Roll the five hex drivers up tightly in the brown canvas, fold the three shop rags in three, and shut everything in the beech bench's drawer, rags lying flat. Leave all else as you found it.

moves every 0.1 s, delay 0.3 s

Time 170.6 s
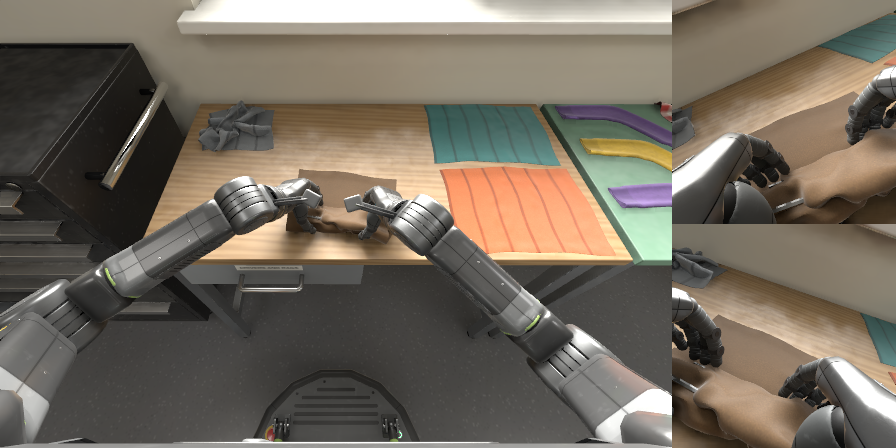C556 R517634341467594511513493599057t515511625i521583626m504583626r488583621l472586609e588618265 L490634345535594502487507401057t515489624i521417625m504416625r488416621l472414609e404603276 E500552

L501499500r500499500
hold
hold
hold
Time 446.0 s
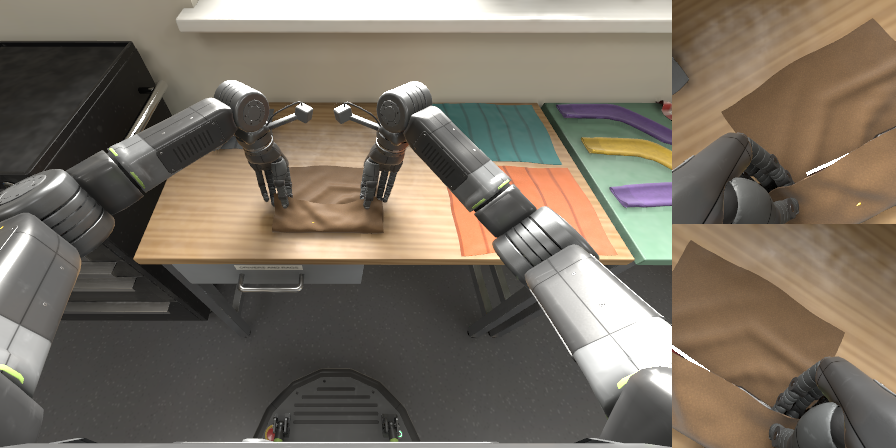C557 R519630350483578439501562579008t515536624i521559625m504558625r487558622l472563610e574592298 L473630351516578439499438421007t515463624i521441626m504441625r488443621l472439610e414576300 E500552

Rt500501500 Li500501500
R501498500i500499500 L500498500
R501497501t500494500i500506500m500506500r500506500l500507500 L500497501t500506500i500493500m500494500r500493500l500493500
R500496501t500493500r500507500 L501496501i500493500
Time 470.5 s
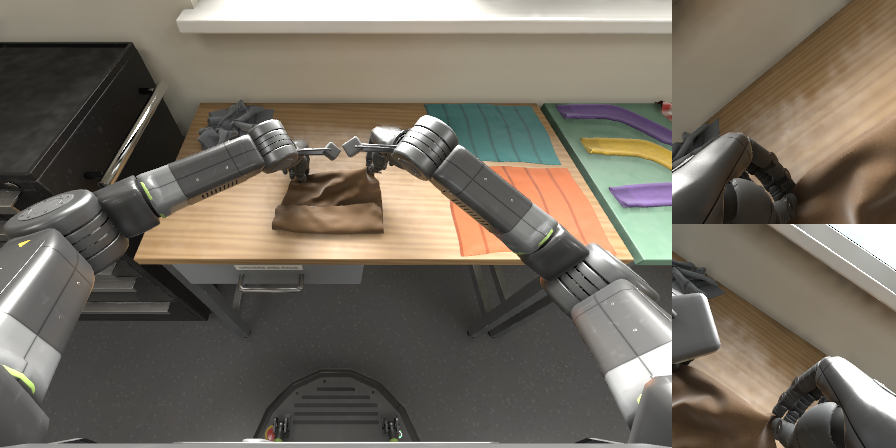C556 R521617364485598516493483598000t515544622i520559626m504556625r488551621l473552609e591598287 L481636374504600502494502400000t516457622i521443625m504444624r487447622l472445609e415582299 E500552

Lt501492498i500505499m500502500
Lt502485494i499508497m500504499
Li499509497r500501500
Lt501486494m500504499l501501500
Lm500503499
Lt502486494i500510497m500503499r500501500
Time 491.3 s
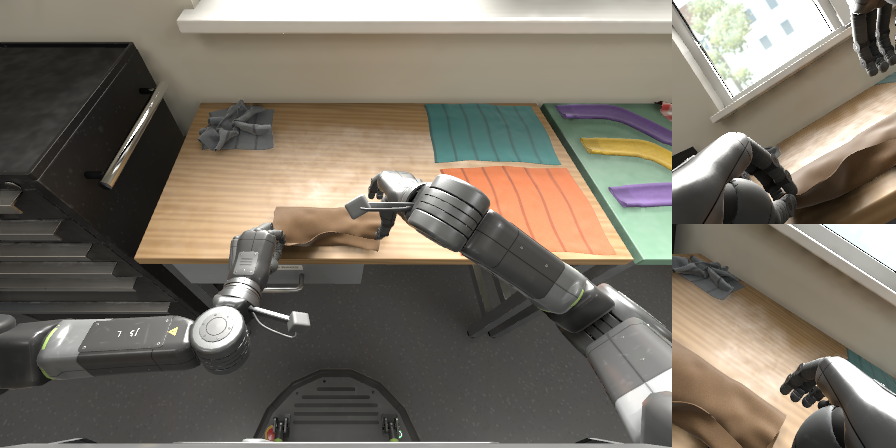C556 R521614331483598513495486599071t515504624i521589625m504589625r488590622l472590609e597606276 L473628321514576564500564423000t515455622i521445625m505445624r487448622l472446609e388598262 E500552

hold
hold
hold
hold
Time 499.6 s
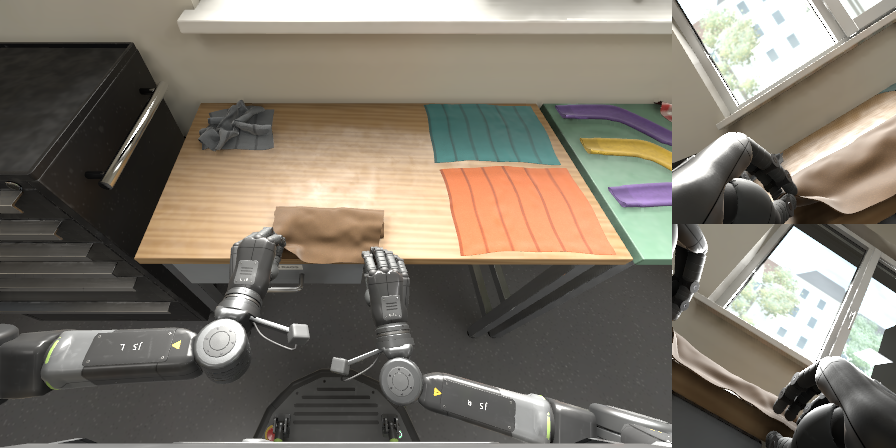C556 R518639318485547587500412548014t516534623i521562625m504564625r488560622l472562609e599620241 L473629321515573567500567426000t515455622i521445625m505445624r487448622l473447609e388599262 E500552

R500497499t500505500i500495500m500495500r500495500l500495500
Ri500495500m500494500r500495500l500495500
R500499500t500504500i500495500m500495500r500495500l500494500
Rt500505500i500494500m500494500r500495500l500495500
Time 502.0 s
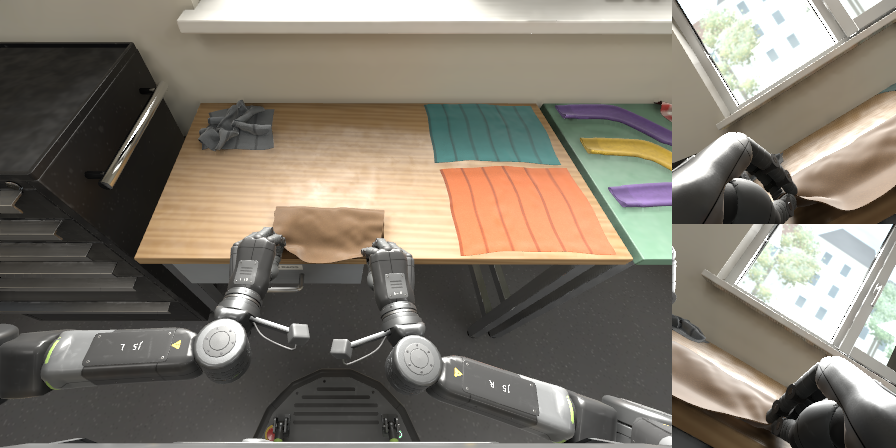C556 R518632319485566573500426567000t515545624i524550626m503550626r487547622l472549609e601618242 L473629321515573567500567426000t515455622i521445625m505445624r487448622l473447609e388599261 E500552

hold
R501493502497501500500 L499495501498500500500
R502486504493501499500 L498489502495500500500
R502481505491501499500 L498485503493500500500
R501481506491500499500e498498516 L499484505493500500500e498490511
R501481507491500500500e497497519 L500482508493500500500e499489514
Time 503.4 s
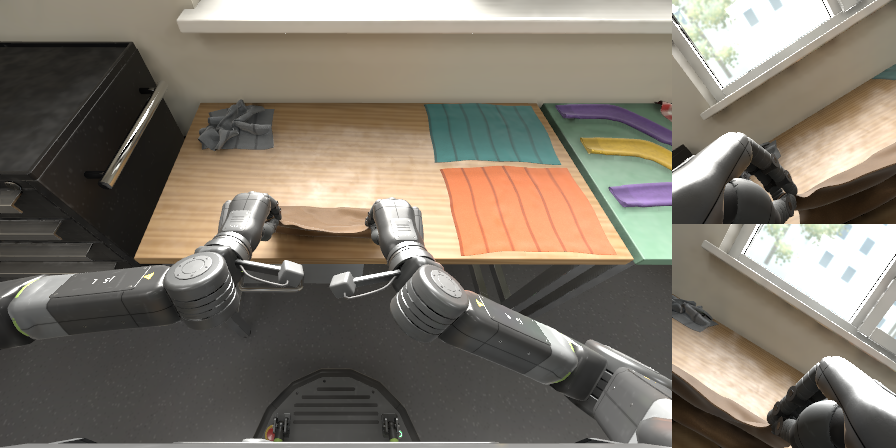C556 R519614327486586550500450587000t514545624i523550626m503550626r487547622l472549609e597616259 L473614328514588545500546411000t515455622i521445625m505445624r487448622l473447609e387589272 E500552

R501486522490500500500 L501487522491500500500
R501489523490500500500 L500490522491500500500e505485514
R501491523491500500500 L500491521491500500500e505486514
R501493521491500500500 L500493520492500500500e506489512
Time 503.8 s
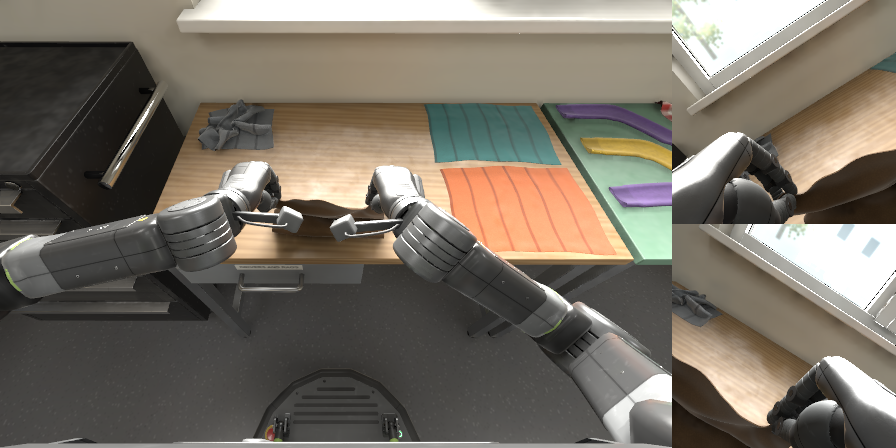C556 R519608335486593535500465594000t514546624i523550626m503551626r487547622l472549609e592612271 L473608336514593533500533406000t515455622i521445625m505445624r487448622l473447609e389583279 E500552

R501495520492500500500 L500495520493500500500e507492511
R501495519493500500500 L500496518494500500500
R501498516494500500500 L501498516494500500500
R501498511496501500500 L500498510496500500500
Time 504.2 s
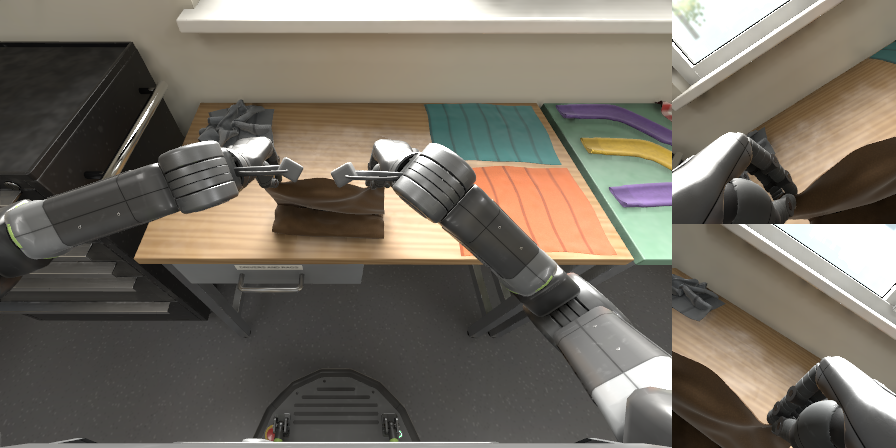C556 R519605345486597520500479598000t514546624i523550626m503551626r487547622l472549609e586606282 L472605346514597519500519402000t515455622i521445625m505445624r487448622l473447609e392577285 E500552

hold
L500498499
hold
hold
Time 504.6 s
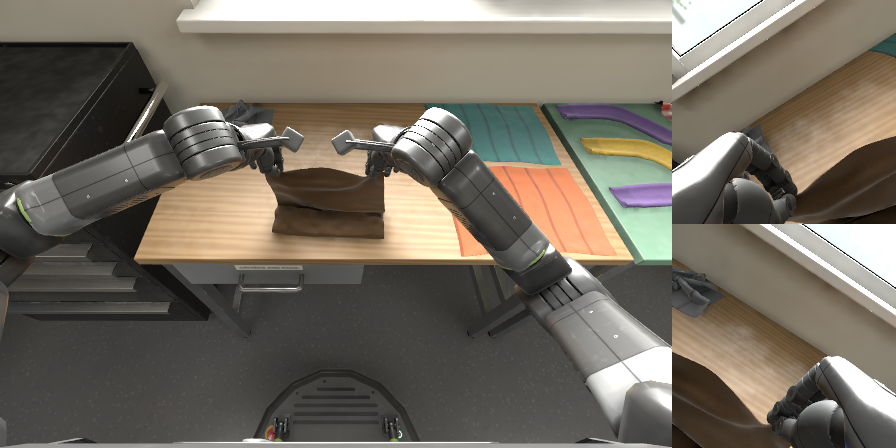C556 R520605350486598514501486599000t514546624i523550626m503551626r487547622l472549609e584604285 L472605350514598513499513401000t515455622i521445625m505445624r487448622l473447609e394575288 E500552

hold
hold
L501500499
hold
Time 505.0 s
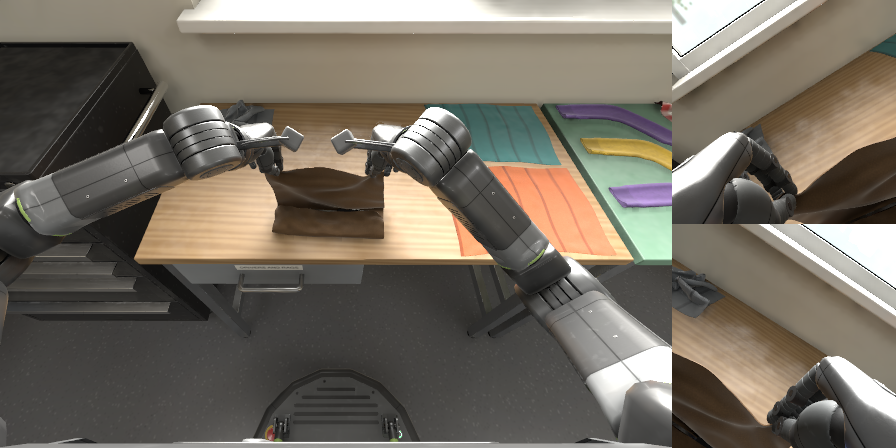C556 R520605350486598514501486599000t514546624i523550626m503551626r487547622l472549609e584604286 L472605350514598513499514401000t515455622i521445625m505445624r487448622l473447609e394575288 E500552

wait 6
R501498499 L500498498
R501497499 L500497498
R501495498 L500495498
R500494497 L500494498
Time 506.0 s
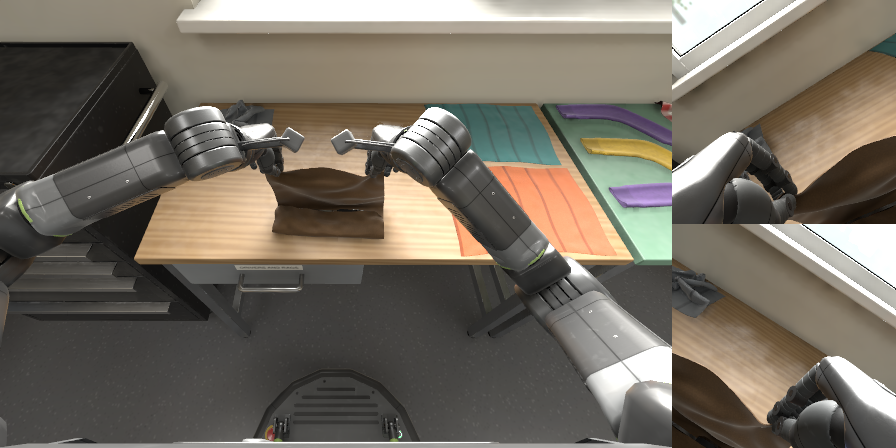C556 R520605350486598514501486599000t514546624i523550626m503551626r487547622l472549609e584604286 L473605350514598513499514401000t515455622i521445625m505445624r487448622l473447609e394575288 E500552

R500493496 L500493497
R501493496 L500493497
R501493497 L500493497
R501493497 L500493497
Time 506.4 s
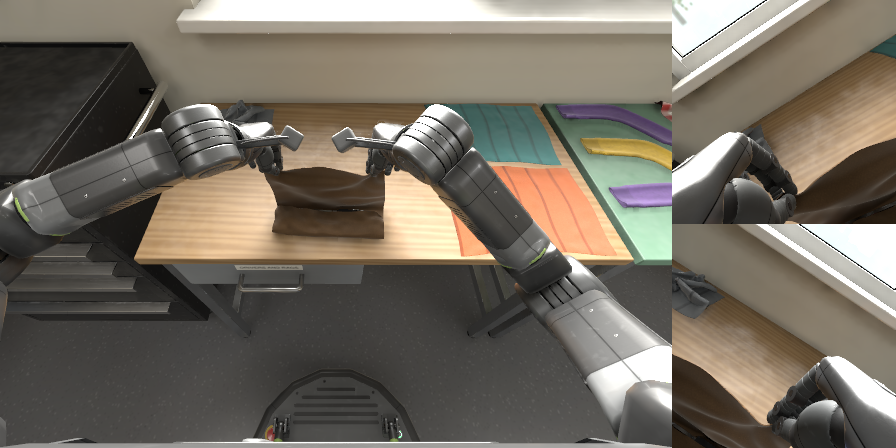C556 R520603349486598514501486599000t514546624i523550626m503551626r487547622l472549609e584603286 L472604350514598513500514401000t515455622i521445625m505445624r487448622l473447609e393575288 E500552

R501493497e502495504 L500493497
R502493497 L500493497
R501495497 L500495497
R500496498 L500496498
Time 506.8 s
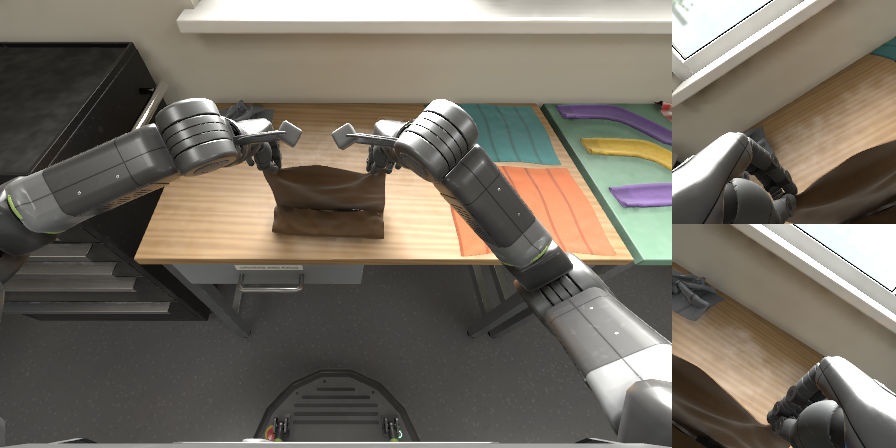C556 R520601348486598514501486599000t514546624i523550626m503551626r487547622l472549609e584602287 L472601349514598513500514401000t515455622i521445625m505445624r487448622l473447609e393574288 E500552

hold
R501498499
hold
hold
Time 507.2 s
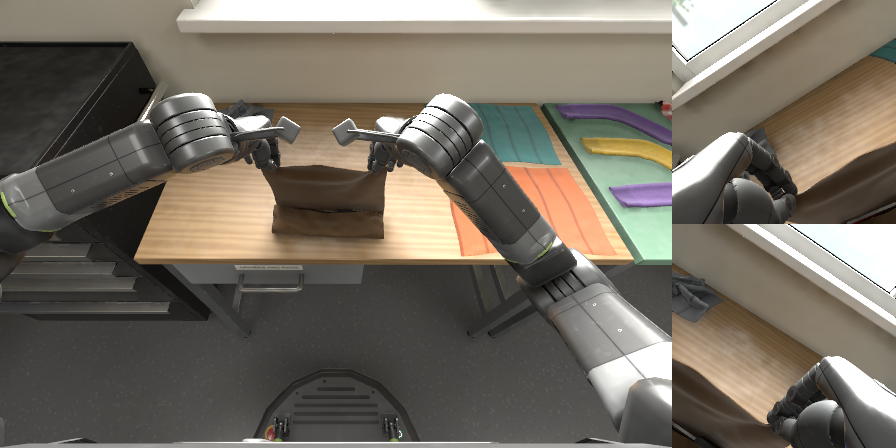C556 R520599347486598514501486599000t514546624i523550626m503551626r487547622l472549609e584601288 L472599348514598513500514401000t515455622i521445625m505445624r487448622l473447609e393573288 E500552

hold
hold
hold
hold
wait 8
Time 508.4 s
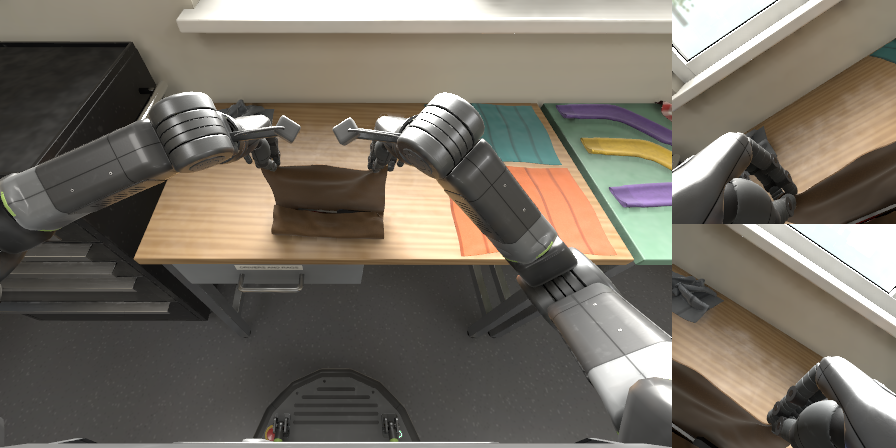C556 R520599347486598514501486599000t514546624i523550626m503551626r487547622l472549609e584601288 L472599348514598513500514401000t515455622i521445625m505445624r487448622l473447609e393573288 E500552

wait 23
L500498499
R500498498 L500498498
R500497497 L500497498
R500496497 L500496497
R501495497 L500495497
R501495497 L500495497
R501495496 L500496497
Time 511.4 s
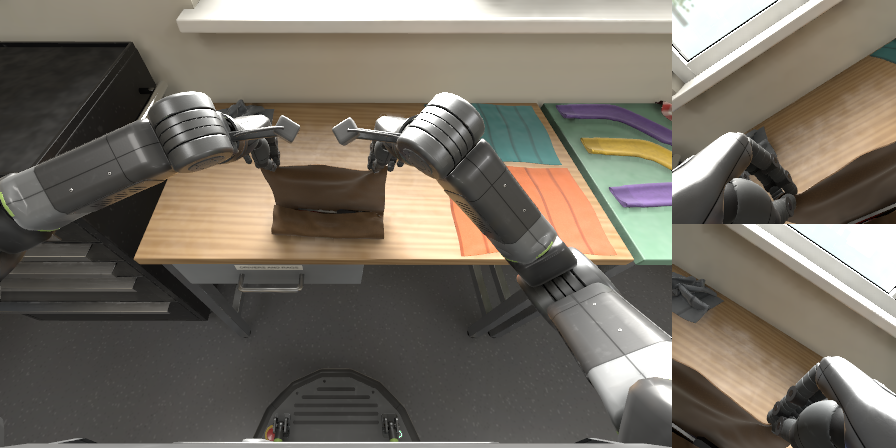C556 R520598347486598514501486599000t514546624i523550626m503551626r487547622l472549609e584601288 L472599348514598513500514401000t515455622i521445625m505444624r487448622l473447609e393573288 E500552

R500495496 L500496496
R500495496 L500496496
R500495497 L500495497
R501496497 L500496497
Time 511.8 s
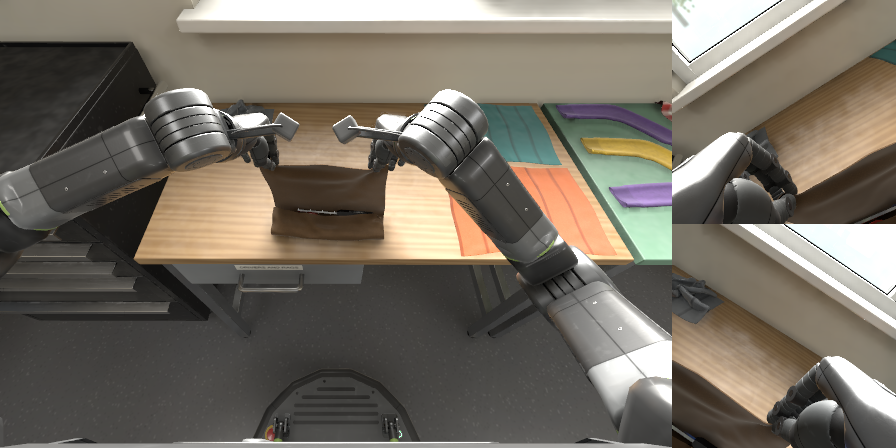C556 R520597346486598514501486599000t514546624i523550626m503551626r487547622l472549609e584601289 L472598347514598513500514401000t515455622i521445625m505444624r487448622l473447609e393572288 E500552

R501496497 L500496497
R501497497
R500497498 L500497498
hold
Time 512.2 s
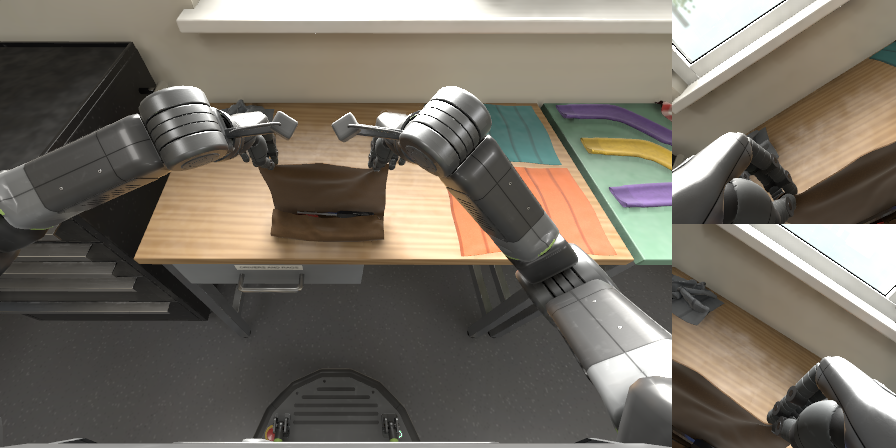C556 R520595345486598514501486599000t514546624i523550626m503551626r487547622l472549609e584600289 L472596346514598513500514401000t515455622i521445625m505444624r487448622l473447609e392572288 E500552

hold
hold
L501499499
hold
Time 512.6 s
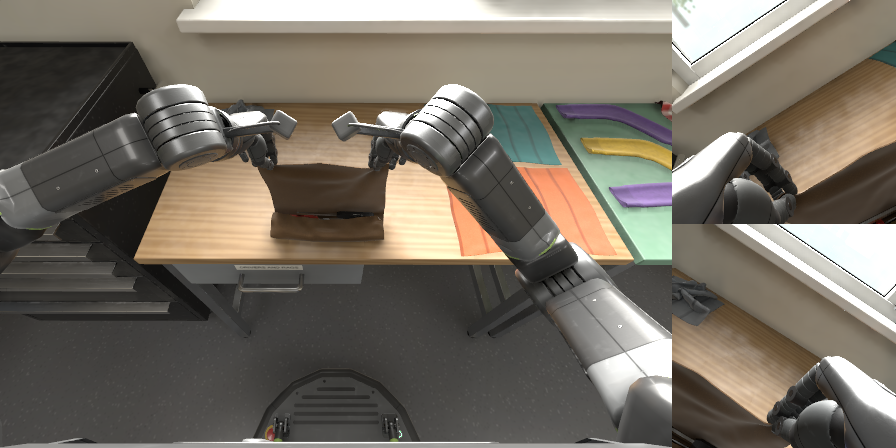C556 R520595344486598514501486599000t514546624i523550626m503551626r487547622l472549609e584600289 L472596346514598513500514401000t515455622i521445625m505444624r487448622l473447609e392572288 E500552

hold
hold
hold
hold
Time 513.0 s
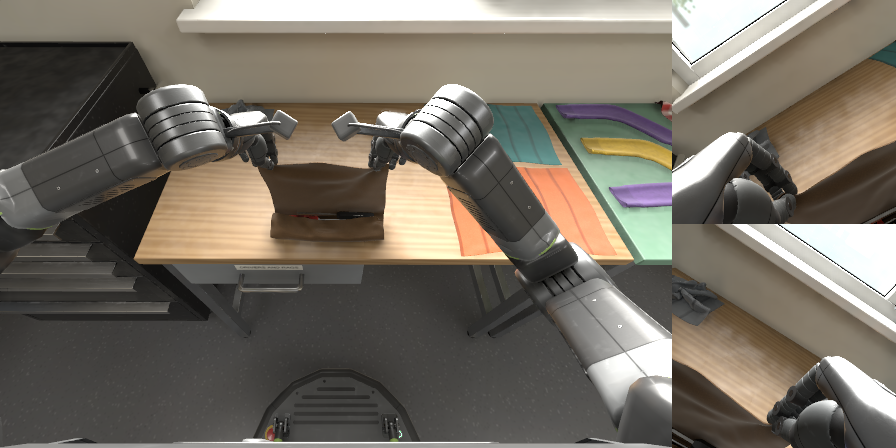C556 R520595344486598514501486599000t514546624i523550626m503551626r487547622l472549609e584600289 L472596346514598513500514401000t515455622i521445625m505444624r487448622l473447609e392572288 E500552

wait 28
R501499498
R501498497 L500498497
R501498495 L500498496
R501498494 L501498495
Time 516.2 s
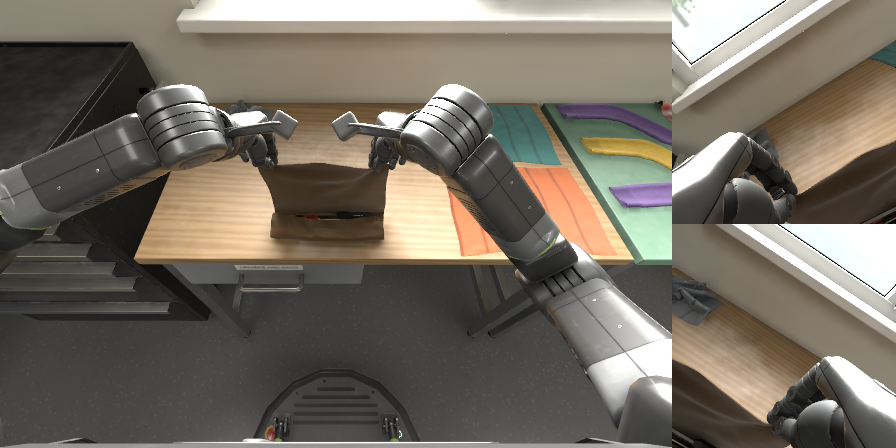C556 R520595344486598514501486599000t514546624i523550626m503551626r487547622l472549609e584600289 L472596346514598513500514401000t515455622i521445625m505444624r487448622l473447609e392572288 E500552

R501498494 L501498495
R501497494 L501498494
R501497493 L500498494
R500497493 L500498494
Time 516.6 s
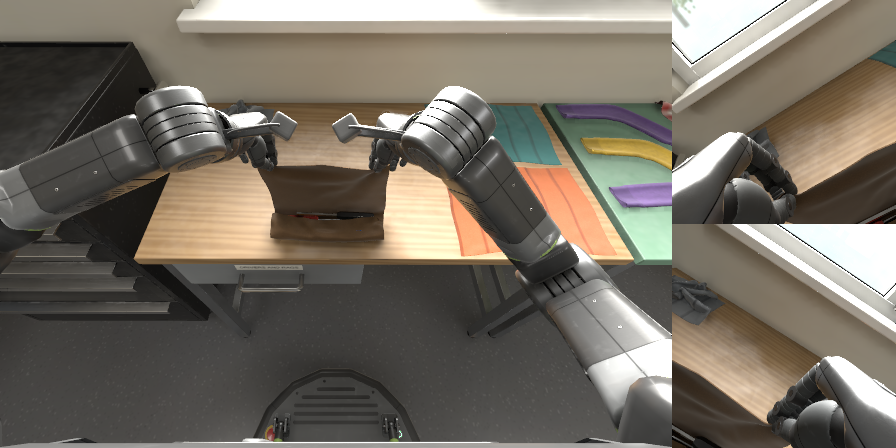C556 R520594343486598514501486599000t514546624i523550626m503551626r487547622l472549609e584601289 L472595344514598513499514401000t515455622i521445625m505444624r487448622l473447609e392572288 E500552

R500497493 L500497494
R500497493 L500497494
R501498494 L501498495
R501498494 L501498495
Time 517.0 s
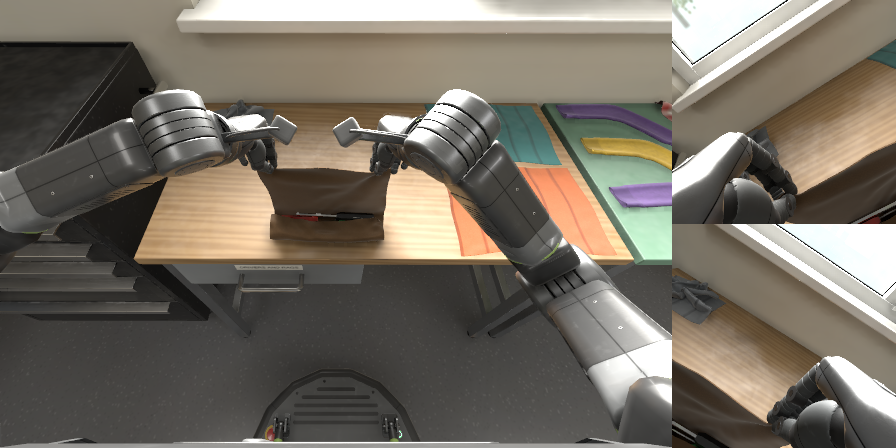C556 R520594340486598514501486599000t514546624i523550626m503551626r487547622l472549609e584601289 L472595342514598513499514401000t515455622i521445625m505444624r487448622l473447609e392572287 E500552

R501498495 L501498496
L500498497
hold
hold
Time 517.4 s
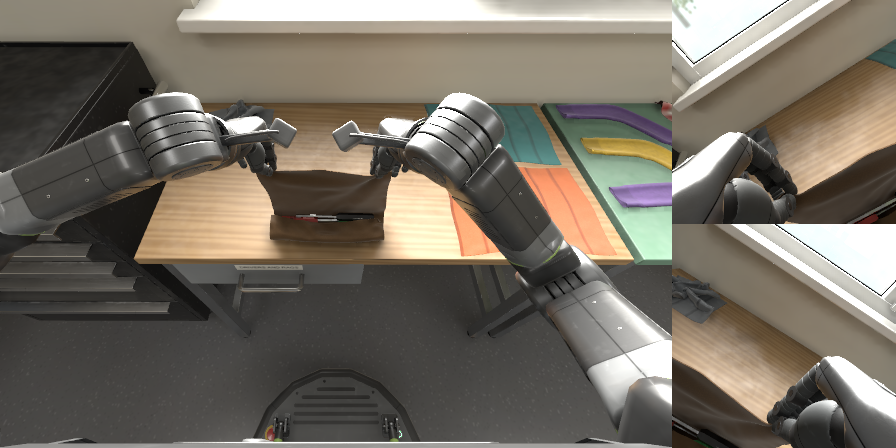C556 R520593338486598514501486599000t514546624i523550626m503551626r487547622l472549609e584601289 L472595340514598513500514401000t515455622i521445625m505444624r487448622l473447609e391572287 E500552

hold
hold
hold
hold
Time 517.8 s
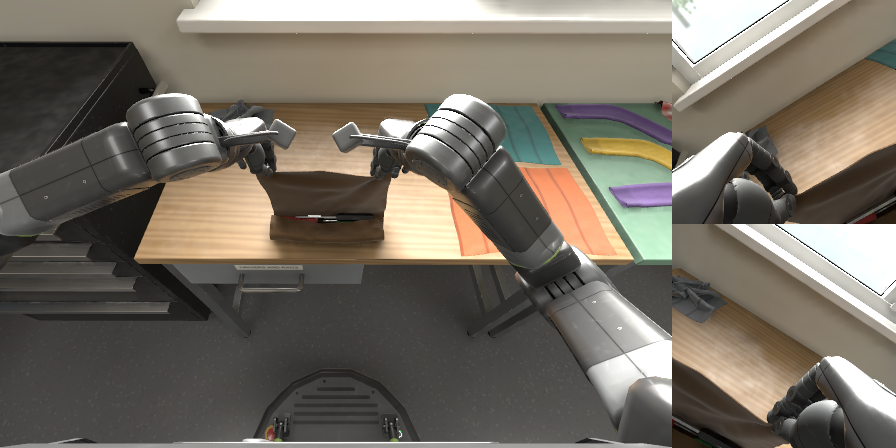C556 R520593338486598514501486599000t514546624i523550626m503551626r487547622l472549609e584601289 L472594340514598513500514401000t515455622i521445625m505444624r487448622l473447609e391571287 E500552

hold
hold
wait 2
R501499498
hold
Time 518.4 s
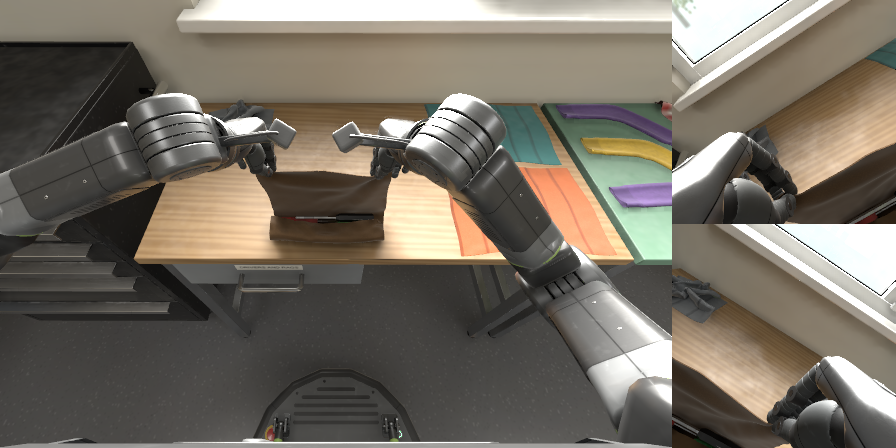C556 R520593338486598514501486599000t514546624i523550626m503551626r487547622l472549609e584601289 L472594340514598513500514401000t515455622i521445625m505444624r487448622l473447609e391571287 E500552

hold
hold
hold
hold
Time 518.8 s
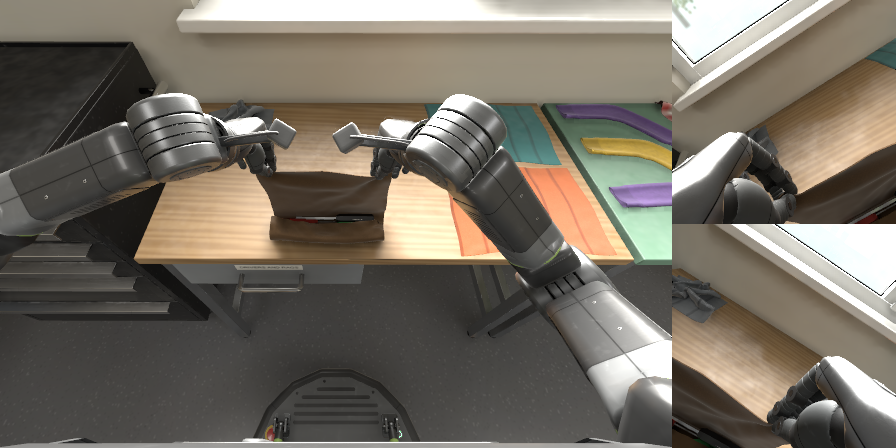C556 R520593338486598514501486599000t514546624i523550626m503551626r487547622l472549609e584601289 L472594340514598513500514401000t515455622i521445625m505444624r487448622l473447609e391571287 E500552

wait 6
R501499496499500500500 L501500495e498497500
R501500492 L501500491
R500501490499500501500 L500500489499500500500
R500502489 L500501489
R501503489498500500500 L500502489498500500500
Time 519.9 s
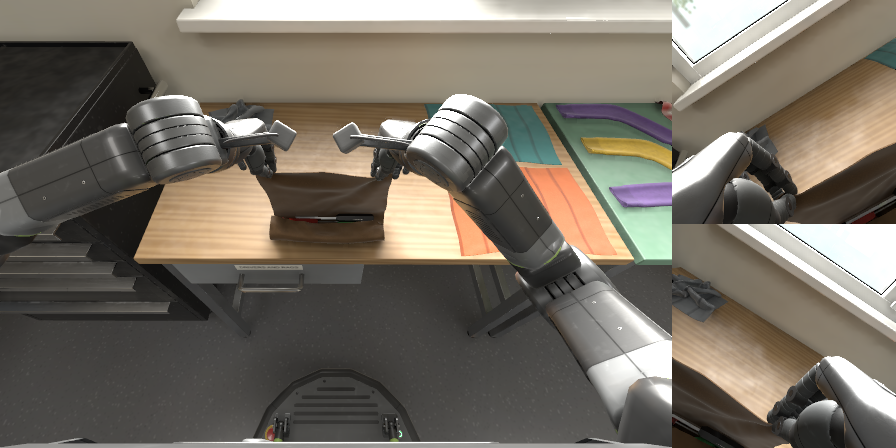C556 R520593337486598513501487599000t514546624i523550626m503551626r487547622l472549609e584601288 L472595339514598513499514401000t515455622i521445625m505444624r487448622l473447609e391571287 E500552

R501504488 L501503488
R500504488498500500500 L500503488
R500504487 L500504486498500500500
R500504487498499500500 L500505486
